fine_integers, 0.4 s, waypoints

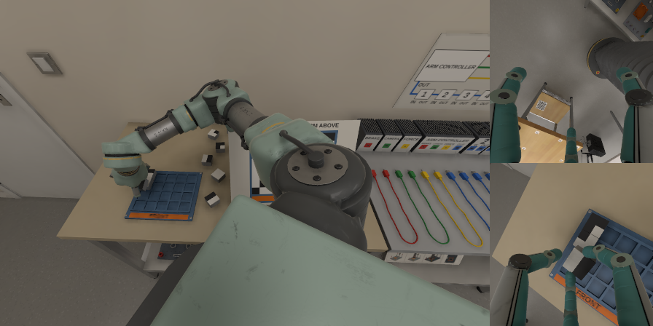R 580 -235 94, 43 -7 -90, -82 -45 -36, 39, tips 0 -25 145, 27 13 146, -26 13 146. L 354 384 407, 0 0 -100, 0 -100 0, 142, tips 0 82 147, 71 -41 147, -71 -41 147. Base. Head -62 50. Camera 63 -67 671, 30 -56 -77, -88 -48 0
58046,-23487,9396,-24592,15459,-6150,3950,0,-2503,14520,2656,1302,14623,-2562,1278,14595,35436,38412,40720,31400,0,-46,14210,0,8201,14657,7109,-4106,14653,-7110,-4103,14653,0,0,0,-10738,8742

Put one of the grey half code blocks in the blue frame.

58464,-21739,9186,-24873,14548,-6829,2603,0,-2484,14514,2073,1169,14439,-1952,1154,14426,35375,38304,40767,31404,0,-20,14210,0,8201,14657,7109,-4106,14653,-7110,-4103,14653,23,11,12,-10734,8741
